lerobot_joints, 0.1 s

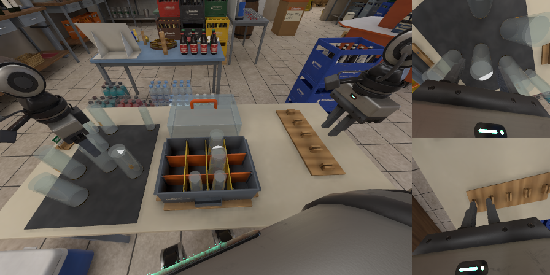R joints 80 109 -75 124 -84 92 -59, 257 -453 172, 1 0 -100, 96 -28 1, 22. L joints 114 45 -124 100 104 -71 -9, 456 229 127, 0 0 -100, 84 55 0, 69. Torso joints 392. Base. Head -19 50. Camera 113 -25 460, 60 -20 -77, -32 -95 0
{"right_j1.pos": 79.7, "right_j2.pos": 109.2, "right_j3.pos": -74.8, "right_j4.pos": 123.9, "right_j5.pos": -84.2, "right_j6.pos": 92.3, "right_j7.pos": -58.6, "right_grip.pos": 20, "left_j1.pos": 113.6, "left_j2.pos": 44.5, "left_j3.pos": -124.0, "left_j4.pos": 100.0, "left_j5.pos": 104.2, "left_j6.pos": -71.4, "left_j7.pos": -8.6, "left_grip.pos": 63, "t1.pos": 392.2, "forward.pos": 0.0, "left.pos": 0.0, "turn_left.pos": 0.0, "pan.pos": -18.7, "tilt.pos": 50.4}

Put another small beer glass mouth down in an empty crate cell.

{"right_j1.pos": 79.8, "right_j2.pos": 109.2, "right_j3.pos": -74.7, "right_j4.pos": 123.9, "right_j5.pos": -84.1, "right_j6.pos": 92.4, "right_j7.pos": -58.5, "right_grip.pos": 20, "left_j1.pos": 114.1, "left_j2.pos": 44.0, "left_j3.pos": -125.6, "left_j4.pos": 100.0, "left_j5.pos": 104.6, "left_j6.pos": -70.0, "left_j7.pos": -8.7, "left_grip.pos": 63, "t1.pos": 391.3, "forward.pos": 0.0, "left.pos": 0.0, "turn_left.pos": 0.0, "pan.pos": -18.7, "tilt.pos": 50.3}
